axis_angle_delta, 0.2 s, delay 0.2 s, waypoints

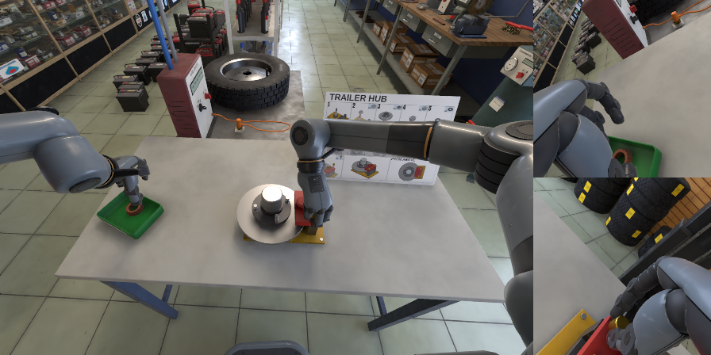R 440 -147 964, 0 0 -100, -99 -13 0, 10, tips 16 33 123, 25 59 125, 6 60 125, -13 41 58. L 490 303 1037, 1 0 -100, -97 -26 -1, 29, tips 18 -16 108, 27 -78 109, 6 -44 75, -13 -40 66. Head -2 49. Camera 128 -3 1481, 66 -2 -75, -4 -100 0

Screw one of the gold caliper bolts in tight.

right position: 0.0 0.0 0.0; rotation: 0.00 0.00 -1.00 47.3; gripper: 0.0; thumb: 0.4 2.5 -1.0; index: -0.1 -1.2 -0.4; middle: 0.0 -1.3 -0.6; ring: 0.0 0.0 0.1
left position: 0.0 0.1 0.0; rotation: 0.48 0.78 0.40 0.2; gripper: 2.9; thumb: 0.0 0.1 0.1; index: 0.0 0.0 0.0; middle: 0.0 0.0 -0.1; ring: 0.0 0.0 0.0
